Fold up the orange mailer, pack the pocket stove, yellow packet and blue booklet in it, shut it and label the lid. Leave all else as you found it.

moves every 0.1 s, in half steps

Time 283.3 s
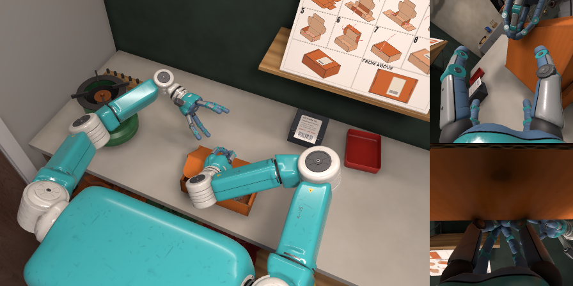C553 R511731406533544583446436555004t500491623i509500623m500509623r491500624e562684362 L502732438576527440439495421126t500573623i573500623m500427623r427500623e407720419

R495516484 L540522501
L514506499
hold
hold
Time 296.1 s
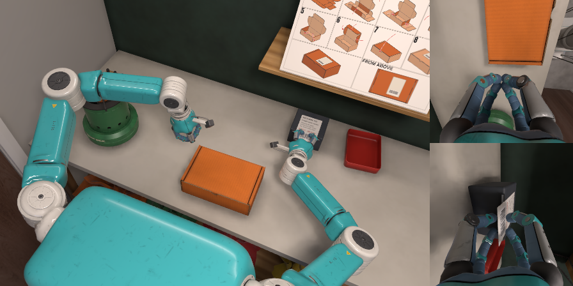C553 R583758444537534586574433494026t500480623i520500623m500520623r480500623e589728332 L482734425516598506538500408005t500509624i508500623m500491623r491500623e401679422

hold
Rt500502500i498500500m500498500r502500500
Rt500505500i494500500m500495500r506500500
Rm500495500
Rt500505500i494500500m500495500r506500500
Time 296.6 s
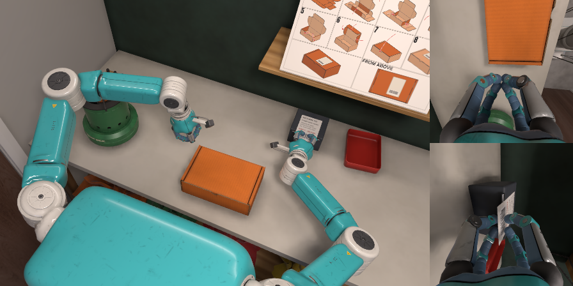C553 R583758444537534586574433494018t500485623i515500624m500516623r485500624e589728332 L482734425516598506538500408005t500509624i508500623m500491623r491500623e401679422

Rt500505500i494500500m500494500r506500500
Rt500505500i494500500m500494500r506500500
Rt500505500i494500500m500494500r506500500
Rt500505500i493500499m500494499r507500499
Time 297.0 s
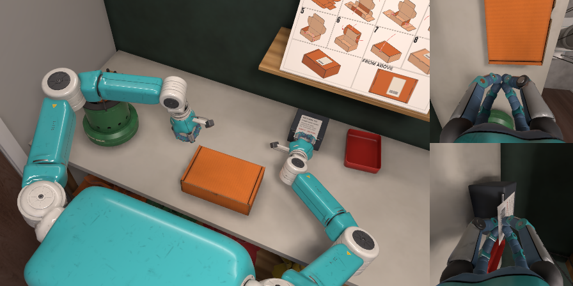C553 R583758444537534586574433494006t500490623i509500624m500510624r491500624e589728332 L482734425516598506538500408005t500509624i508500623m500491623r491500623e401679422

Rt500505500i493500499m500494499r507500499
Rt500503499i494500497m500496498r506500497
Rt500513491i478500485m500480486r522500485
Rt500523482i466500470m500468472r534500470
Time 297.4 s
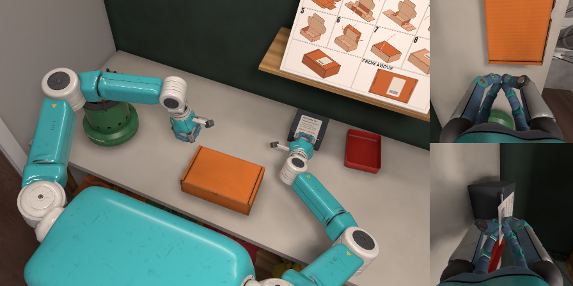C553 R583757444538534586574433494001t500493623i508500624m500508623r492500624e589728332 L482734425516598506538500408005t500509624i508500623m500491623r491500623e401679422

R498500499t500526477i462500461m500463463r538500461
R493502492499502502500t500525479i463500463m500464465r537500463
R489500483m500465466r536500464
R487488474i464500464r535500465
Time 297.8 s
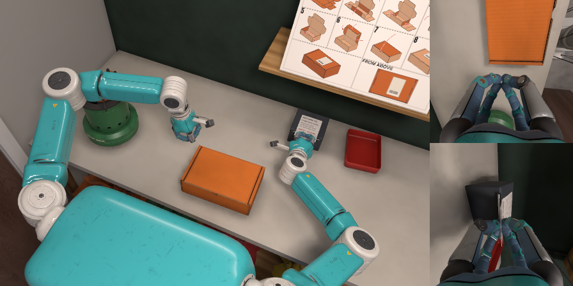C553 R582756443538533586574433493000t500495621i506500623m500506622r495500622e589728332 L482734426516598506538500408005t500509624i508500623m500491623r491500623e401680422

R486472472t500523481i465500465
R492458477i466500466m500467468r534500466
R492454482499500502500t500517487i472500476m500473478r529500476e517472493
R490448476t500516489i473500479m500474480r527500478
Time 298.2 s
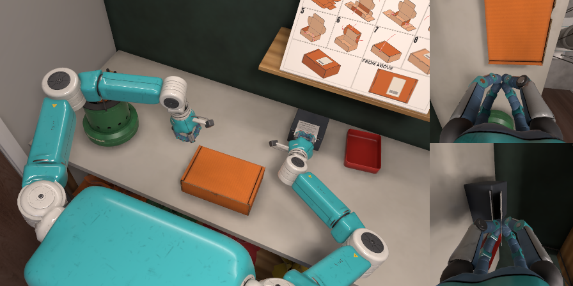C553 R580748438538534586575434493000t500495621i506500623m500506622r494500622e593725329 L482734425516598506538500408005t500509624i508500623m500491623r491500623e401679422

R486438467
R484436462
R484438462
R489456474e514474492
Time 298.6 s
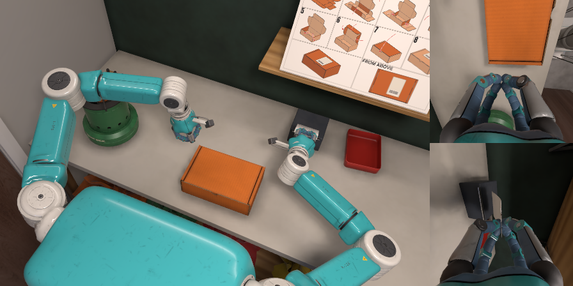C553 R577735431538534586575434493000t500494622i506500623m500506622r494500622e597719326 L482734425516598506538500408005t500509624i508500623m500491623r491500623e401679422

R495478488e505486498
hold
hold
R458498477 L545516502494498519500
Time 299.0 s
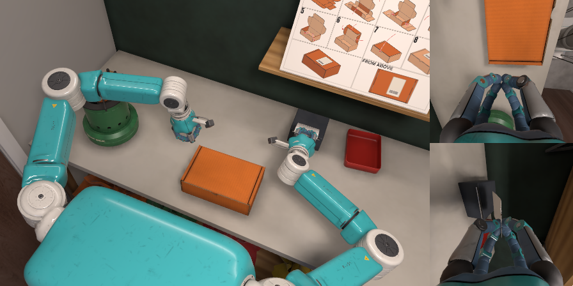C553 R576734430538534586575434493000t500494622i506500623m500506622r494500622e598718326 L483734426515599506539500408005t500509624i508500623m500491623r491500623e401679422

R416498457498498499500t500517488i473500479m500475480r528500477 L579532505488498534500
R404502450e480518523 L562524499491498525500
R404500450500498500500r528500476e475518530 L520506497
R396494448500498500500e468524533 L496496498500500500500
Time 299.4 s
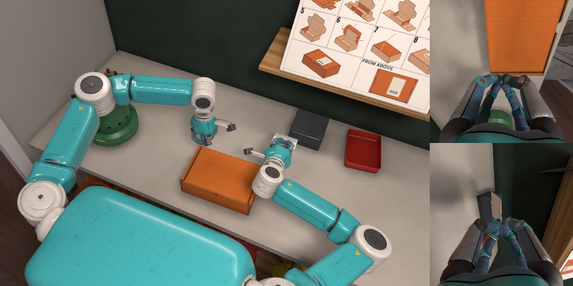C553 R554735419536535586575434495000t500494622i506500623m500506622r494500622e593722330 L493739426500600500540500408005t500509624i508500623m500491623r491500623e421682420

R401498448498498499500i474499479e461528538
R406502451497496501500m500475481e454526543
R403502452e446526546
R400498450500498500500e435526549
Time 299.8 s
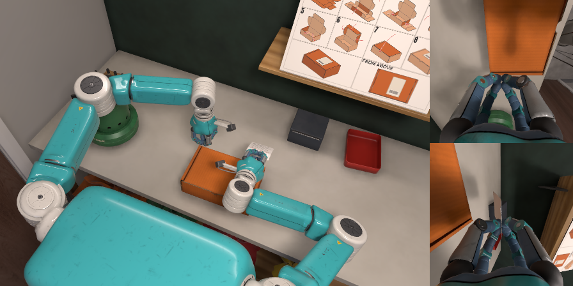C553 R533735409535536587575434498000t500494622i506500623m500506622r494500622e583728339 L493738426500600500539500408005t500509624i508500623m500491623r491500623e421682420

R404498450500498500500e430524549
R424500459
R441500470498498499500t500516488i474499479r529499475e443532521
R445498475e426592485
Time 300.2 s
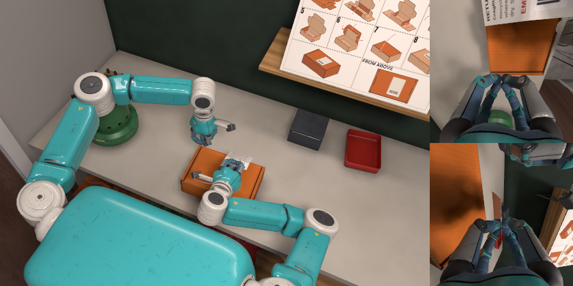C553 R517736401533537587575434499000t500494622i506500623m500506622r494500622e569733347 L493739426500600500539500408005t500509624i508500623m500491623r491500623e421682420

R456498476499498502500e415612463
R476498485499500502500t500518487i472499477m500474479r530499472e447566471
Rt500516489i474499480m500475481r529499475
Ri474499480r529499474
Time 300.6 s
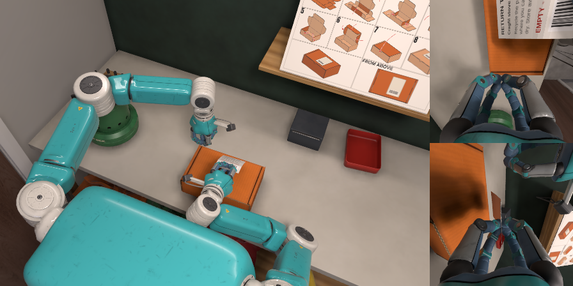C553 R512736399533538587575434500000t500494621i506500623m500506622r494500622e558748342 L493738426500600500539500408005t500509624i508500623m500491623r491500623e421681420

R501498498i474499480r529499474
hold
hold
L499498497
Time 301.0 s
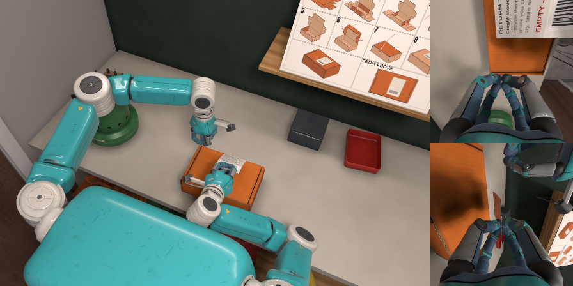C553 R512736399533538587575434500000t500494621i506500623m500506622r494500622e558748342 L493738426500600500539500408005t500509624i508500623m500491623r491500623e421682420

hold
Ri474499480r530499473
Ri474499480r530499473
Ri474499480r530499473
Ri474499480r530499473
R498510499i474499480r530499473e495514488 L499496497
R496528498502502501500i474499480r530499473e488534473
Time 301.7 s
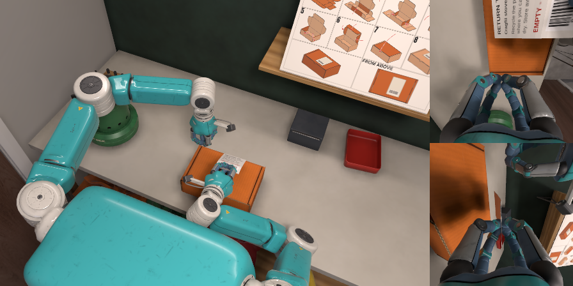C553 R512738399533537587575434500000t500494621i506500623m500506622r494500622e558749341 L493739426500600500539500408005t500509624i508500623m500491623r491500623e421682420

R495538497i475498480r530499472e484542462
R496534498500502500500i475498480r530499472e485538460
R498522499i475498480r530499472e488526471
Ri475498480m500476482r530499472
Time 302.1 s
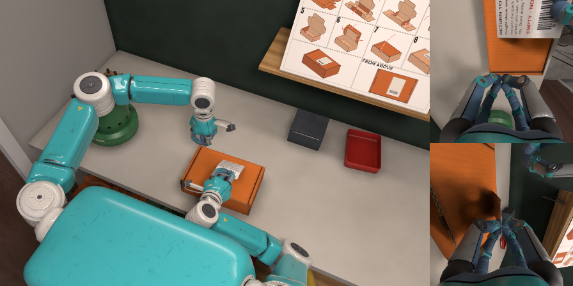C553 R511745399534537586575434499000t500494621i506500623m500506622r495500622e555757334 L493738425500600500539500408005t500509624i508500623m500491623r491500623e421681420

Ri475498480r530499472
Ri475498481r530499472
Ri475498481r531499472
R498506495499500502500t500512493i479498486m500480487r527498477e495512488
R497522489496500503500t500509494i483498489m500484490r524498480e487528470
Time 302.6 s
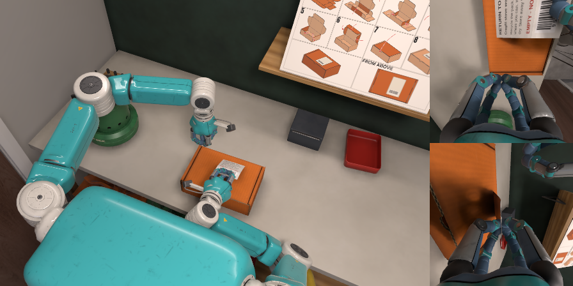C553 R511745398534538586576435499000t500494622i506500623m500506622r495500622e554758333 L493738426500600500539500408005t500509624i508500623m500491623r491500623e421682420

R494530485494500503500t500508496i486498491m499487492r521498484e479536459
R494530485491500504500t500506496i487498492m500489493r519499486e474534456
R497522489492500502500t500507495i489498493m499490494r517499488e480524466
R498510495t500507496i489498494m500491495r516499489
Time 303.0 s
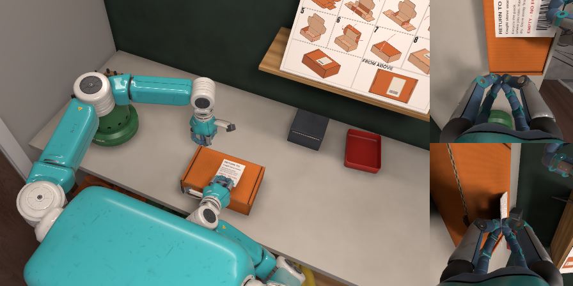C553 R511752396533544584577437503000t500493622i506500623m500507622r494500622e549765324 L493738425500600500539500408005t500509624i508500623m500491623r491500623e421682420

Rt500506497i490498495r515499490
Ri491498495m500492496r515499490
Ri491498495m500493496r514499491
Ri491498495 L526504487
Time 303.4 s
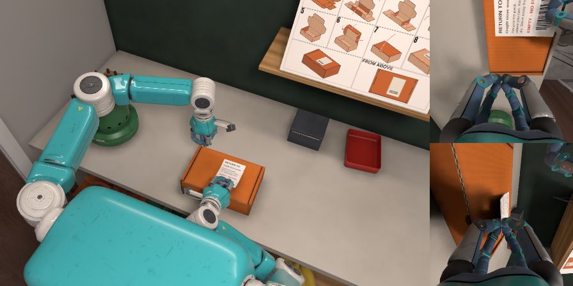C553 R511753396533544584577437503000t500493622i507500623m500507622r494500622e549765324 L493738426500600500539500408005t500509624i508500623m500491623r491500623e421682420

Ri491498495 L565516469
Rt500505497i492498496m500493497 L590524456
Ri492498496r513500492 L596526454e591514463
Ri492498496 L575536463
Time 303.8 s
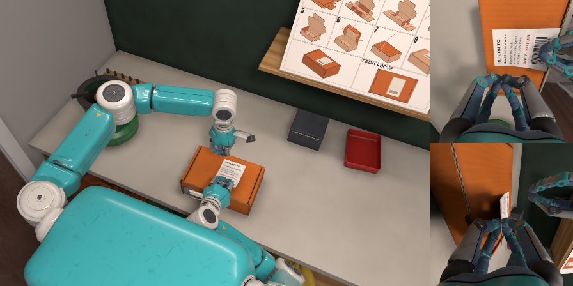C553 R511753396533544584577437503001t500493622i507500623m500507623r494500622e549765324 L510744418499600500539500408005t500509624i508500623m500491623r491500623e438685415

Ri492498495 L546550477
Ri492498495 L522554489
Ri492498495 L506544497
Ri492498496 L501532498
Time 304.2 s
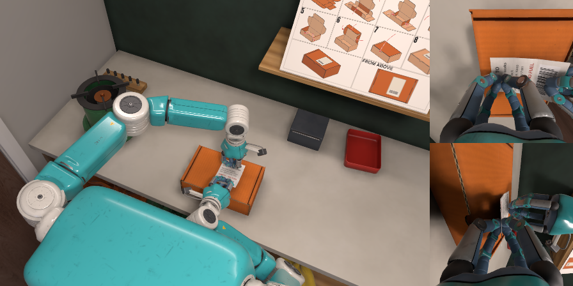C553 R511753396533544584577437503001t500493622i507500623m500507623r494500622e549765324 L516754415499600500539501408005t500509624i508500623m500491623r491500623e445691411

Ri492498496 L499524497
Ri492498496 L498516499
Rt500506497i491498495m500492496r514500491 L498516499i501500500
Rt500503499i495499498m500496498r507500496
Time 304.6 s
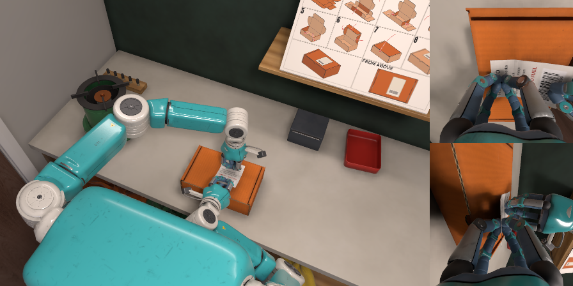C553 R510753396533544584577436503001t500493622i507500623m500507623r494500623e549765324 L517756415500600501539501408004t500509623i508500623m500491623r492500623e445693411

Rt500499500i501500500m500501500r499500500 Lr499500500
Rt500498500i502500500m500502500r498500500
Rt500497500i503500500m500503500r497500500
Rt500495500i504500500m500504500r496500500
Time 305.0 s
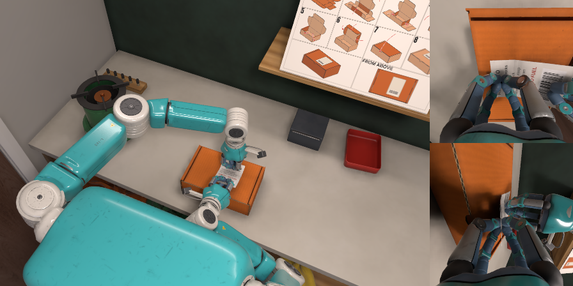C553 R510753396533544584577436503004t500492622i509500624m500509623r493500622e549765324 L517756415500600501539500408004t500509623i508500623m500491623r491500623e445693411

Rt500489501i510500500m500510500r489500501
Rt500481501i514500500m500514500r481500500
Rt500478502r478500501 Lt500500499i501500501
Rt500476503r476500502 Lm500500501
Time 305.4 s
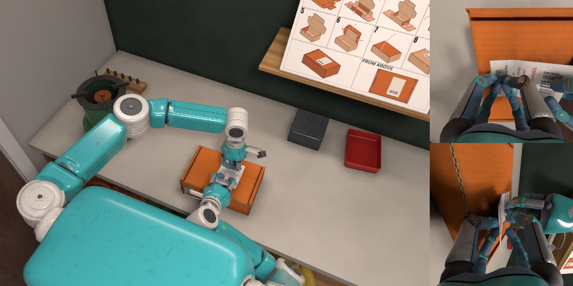C553 R511753396533544584577436503020t500487618i521500623m500521623r489500619e549765324 L517756415500600500539500408004t500509623i508500623m500491623r491500623e445693411

Rt500476504m500503500r475500503 L498514499500500500500
Rt500475505r474500504 Lt500499500m500500501
Rr474500504 Lt500498499i497500498m500503498r504500498
Rt500500501i496500498m500498499r498500501 L497514501t500494497i492500496m500508496r508500496
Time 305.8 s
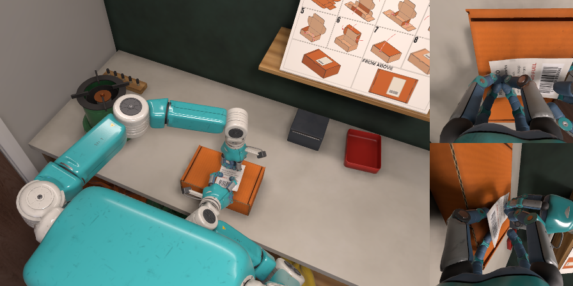C553 R510752396532543584577437503047t500463623i524500624m500524623r470500622e549765324 L517756414501600501539500408003t500509623i508500622m500493622r492500622e445693412

Rt500513498i490500496m500492497r511500498 Lt500494497i490500495m500509495r510500495
Rt500517497i485500494m500487495r518500496 Lt500494497i490500495m500510495r510500495
Rt500514497i487500495m500487495r518500495 Lt500493496i490500494m500510494r510500494
Lt500494497m500510495
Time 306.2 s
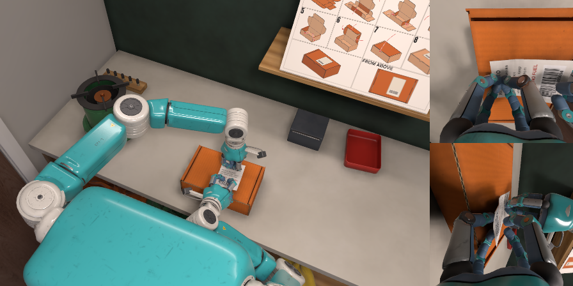C553 R511753395533544584577436503021t500479620i511500619m500513619r481500621e549765324 L517757415501600501539500408000t500507622i506500621m500493621r493500622e445693412

R496496495497500501500t500505499i495500498m500494498r510500496 Li491500495r509500495
R495494488494500503500t500495503i515500505m500513505r491500503e481510494 Li490500495m500510495
R493492483491500504500i516500506r489500504e472514489 Lt500494497i490500494r510500494
R493492483492500502500r489500503e477510492
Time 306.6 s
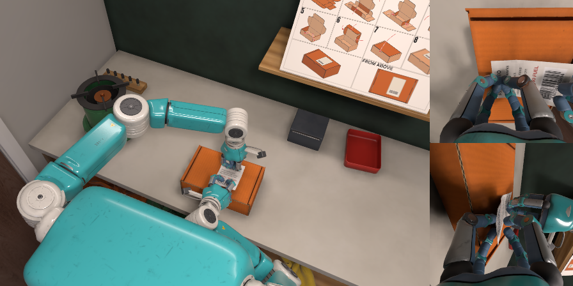C553 R510752394532548582578438506025t500479622i518500621m500518621r479500622e546766323 L517757415501600500539500408000t500507621i506500621m500494621r494500621e445693412

R496494491r495500501
Rm500503501r499500500 Lr510500495
Rr502500499 Li490500495
Rr502500500 L500498500500500500500
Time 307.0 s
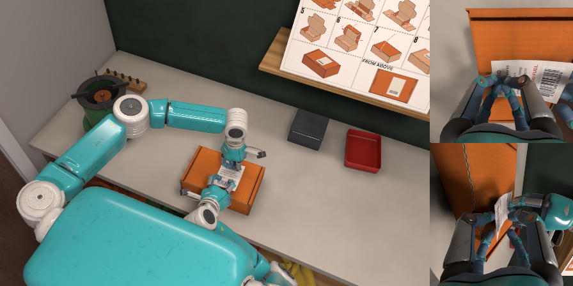C553 R509752393532549581578438507033t500476623i524500623m500523623r475500623e544767323 L517757414501600500539500408000t500507621i506500621m500494621r494500621e445693412

R500498500
Lr510500494
L500500500
hold
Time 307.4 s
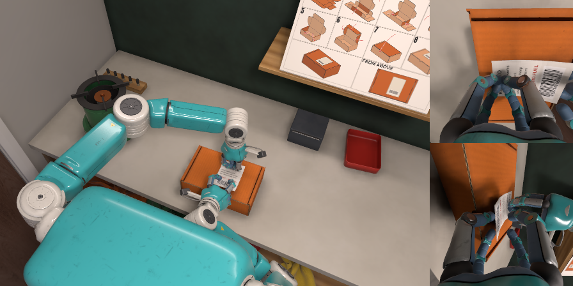C553 R509752393532549581578438507034t500476623i524500623m500524623r476500623e544767323 L517756415501600500539500408000t500507622i506500622m500493622r494500622e445693412

R499498497497500501500 L498502499t500501501i503500501m500498501r498500501
R496496486491500504500e482506495 L497510501499500502500
R494494481490498506500e475508491 L497514501t500502501m500498501r498500501
Re485506494 L497516501i502500501m500498501r498500501
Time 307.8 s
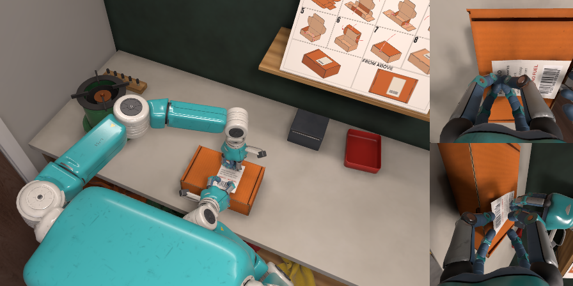C553 R508751390530554579580441510034t500476623i524500623m500524623r476500623e541768322 L517756415501600500539500408002t500508622i508500622m500493622r493500622e445693411

R500500500497500501500
Lt500501502i502500502m500498502r498500502
R500498500
R498498495500498504500e493506487 Lt500502502
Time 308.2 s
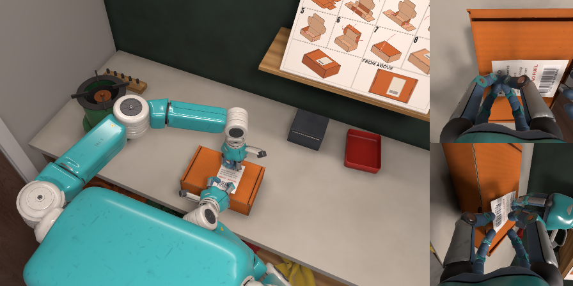C553 R508751390530555578580441511034t500476623i524500623m500524623r476500623e541768322 L517756415501600500539500408001t500507623i508500622m500492622r492500622e445693411

R492498482498490517500e476520455 Lm500497502
R486498472497482530500e461530429 Li503500502r497500502
R486500467497478535500e468528428 Lt500503502m500497502
R487510470493480530500e489520441
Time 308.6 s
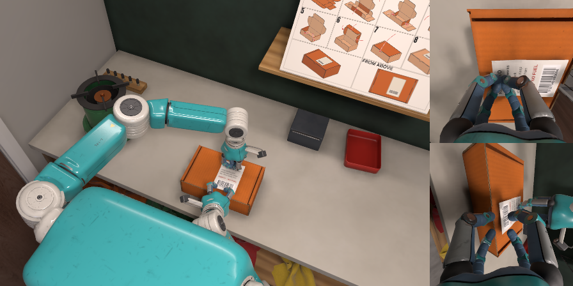C553 R505752384510560579588457522034t500476623i524500623m500524623r476500623e535773310 L517756415501600500539500408002t500507623i508500623m500492622r492500623e445693411

R487532477487482520500e505512453 Lm500496502
R488552484485484510500e516510454 Li504500502r496500502
R496566495488488505500e523508453 Lt500504501
R502560508e523506462
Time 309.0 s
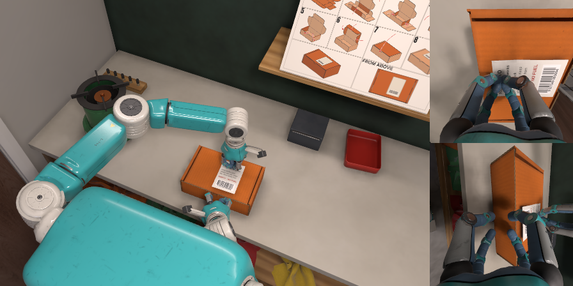C553 R502762380494567574588469535034t500476623i524500623m500524623r476500623e537775299 L517756415501600500539500408002t500508623i508500623m500492623r492500623e445693411

R507538517497498501500 Lt500504502m500496503
R507516517 Li505500503m500495503
R503504511 Lr495500503
hold
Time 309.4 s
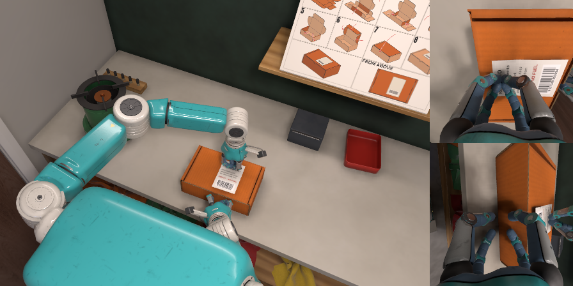C553 R503768383493568573588470536032t500476623i524500623m500522623r476500623e539775298 L517756415501600501539500408003t500509623i508500623m500492623r492500623e445693411

L496518500
Lr495500502
Rm500503501 L495516497
L493510492i506500502m500494502
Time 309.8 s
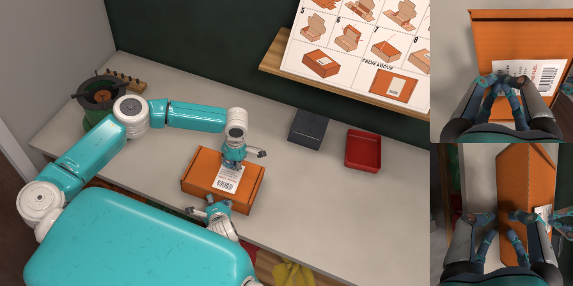C553 R503768383493568573588470536032t500476623i524500623m500522623r476500623e539775297 L517756415501600501539500408003t500509623i508500623m500492623r492500623e445693412

L490506485
Rm500504501 L490506481t500503501m500495502
L492504485
Rm500505501 L496504491t500501500i501500501m500498501r498500501
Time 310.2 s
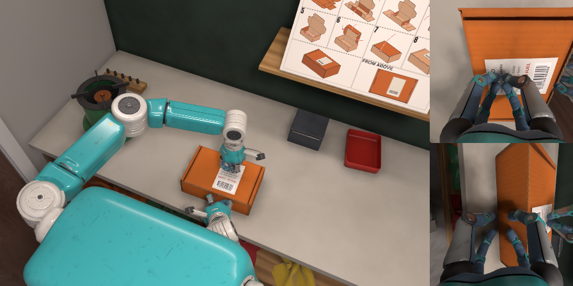C553 R503768383494568573588470536032t500476623i524500623m500522623r476500623e539776297 L516756412501600501539501408010t500511625i512500624m500488624r489500624e444692412

Lt500498499i500500501m500499501r499500500
Lm500500501r500500501
Rm500506501 Lt500498499i499500500m500501501r501500500
L495506493i498500500m500501500r503500499
Rm500506502 L491508484i498500499m500502499r503500498
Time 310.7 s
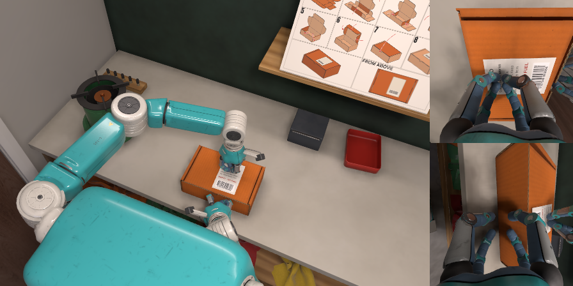C553 R503768383493568573588470536032t500476623i524500623m500522622r476500623e539775297 L515756411500600501539501408007t500510623i511500625m500489625r489500625e443692412

L488508475i498500499
L487508470t500499500i498500499m500501500
Rm500506502 L487508470m500501500
L487508470
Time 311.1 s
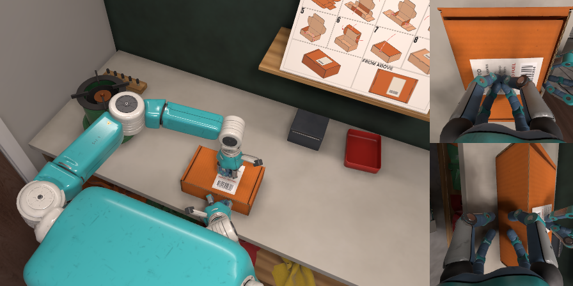C553 R503768383493568573588470536033t500476623i524500623m500523623r476500623e539775297 L513756406501600501539501408003t500508623i509500623m500491623r492500623e442692413

L487510470497502501500
Rm500506501 L487508470t500501500
L487508470
L487508470
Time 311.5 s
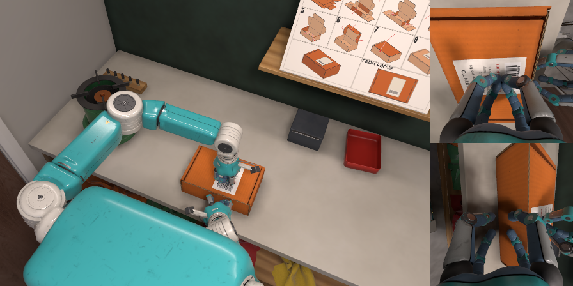C553 R503768383493568573588470536033t500476623i524500623m500523623r476500623e539775297 L511757401501600500539500408004t500509623i509500623m500492623r491500623e440692414

L486508472498500504500
L486510472
Rm500507501 L488510475
L492508485
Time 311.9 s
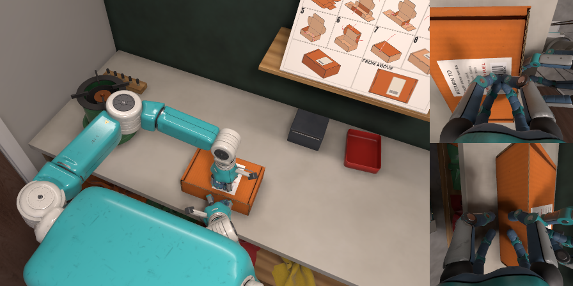C553 R503768383493568573588470536033t500476623i524500623m500523623r476500623e539775297 L509757395500600501539500408004t500509623i508500623m500492623r491500623e440692414

hold
Lm500499500
Rm500507502
R501488498503502499500 L494496499t500507500i508500500m500491500r493500500
R497460489509506496500 L489468508t500517500i518500500m500481500r483500500
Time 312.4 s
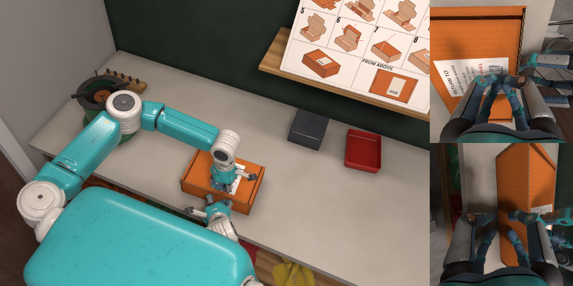C553 R503767382494568573588469535036t500476623i524500623m500526624r476500623e539776297 L508757395499600500539500408007t500510623i509500623m500490623r490500623e440692414

R494434485515510494500 L480442521t500523500i527500499m500474500r476500500
R499422497516510495500m500498500 L460444535i520500500m500481500
R506424515517512493500m500495499e483490552 L448456545i511500500m500490500r488500500
R513438526518516484500e492486557 L443464551r495500500
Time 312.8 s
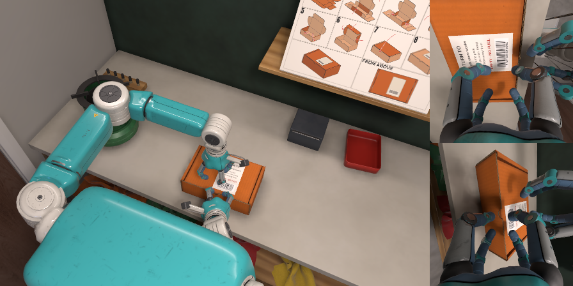C553 R503752383503558581589462524038t500476623i524500623m500528624r476500623e534775305 L501746402499600500539500408051t500532623i532500623m500468623r468500623e431686418

R519450528517518477500m500496499 L443464551
R522458530518520476500m500498499e492490532 L444464549
R532464529517518477500t500493500i507500500m500505499r493500500e488496514 L445464547
R547468526512514482500t500490500i509500500m500509500r491500500e506496510 L445464547
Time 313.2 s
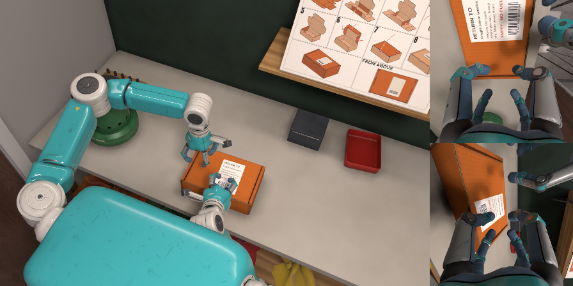C553 R509742390523545586583445506036t500475623i525500623m500525623r475500623e532772312 L488739413500600499539500408053t500533623i533500623m500467623r467500623e417682421

R563472523508508486500t500492500i508500500m500508500e527494513 L444464549
R572474519506506489500e541494509 L445462550
R576478512504504493500e545496504 L453468540
R577478510504504493500e549494502 L474482522
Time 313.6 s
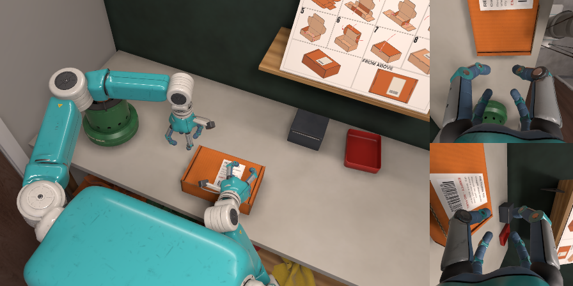C553 R524737394531539586579438500052t500467623i533500623m500532623r468500624e540771315 L477732424500600499539500408053t500533623i533500623m500467623r467500623e405679422

R577478513502504492500
R579478513502504492500
R565480510503502495500
R534488505
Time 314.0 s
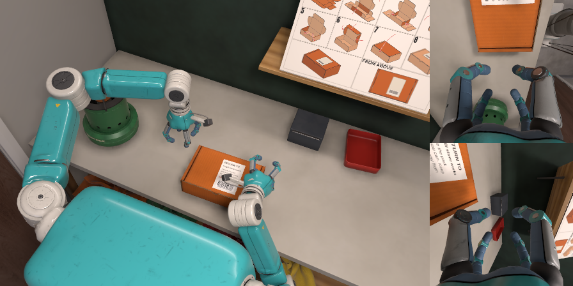C553 R541733397535536586575434497052t500467623i533500623m500533623r467500624e549769315 L476731424499600499539500408053t500533623i533500623m500467623r467500623e404679422

hold
R499498497
hold
R515496497t500493500i507500500m500507500r493500500
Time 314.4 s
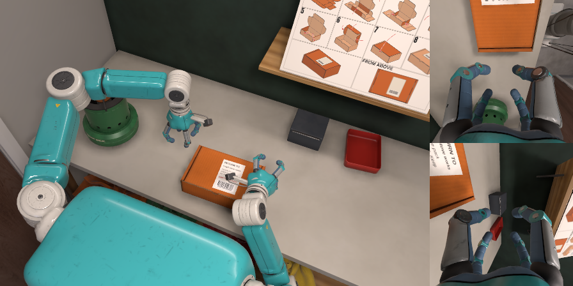C553 R542732397535536586575434496052t500467623i533500623m500533623r467500624e550769315 L476731424499600499539500408053t500533623i533500623m500467623r467500623e404679422

R557494495498500499500e539494483
R593492492496500500500e561488472
R606492489495500502500e563486468
R604490488e561484467
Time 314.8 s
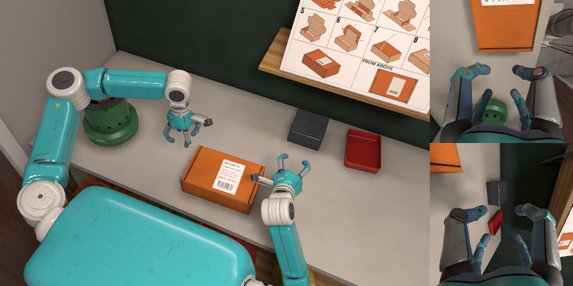C553 R562731395535539585576435498065t500460623i539500623m500539623r461500623e560767310 L476731424499600499539500408053t500533623i533500623m500467623r467500623e404679422

R603490490496498500500
R589492491
R549494495499500502500
R511496497
